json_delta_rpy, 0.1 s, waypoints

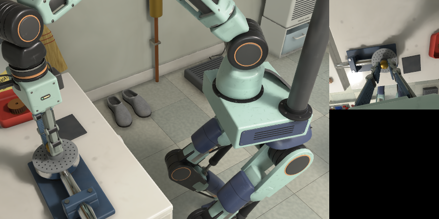R 552 181 107, -1 0 -100, 42 -91 -1, 26. Base. Camera 456 776 678, -19 -73 -66, -97 25 0

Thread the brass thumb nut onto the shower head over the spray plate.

{"arm": {"position": {"x": 0.0, "y": 0.0, "z": -7.0}, "rotation": {"roll": 0.0, "pitch": -0.3, "yaw": -0.1}, "grip": 0.00}, "base": {"forward": 0.7, "left": -0.2, "turn_left": 0.0}}
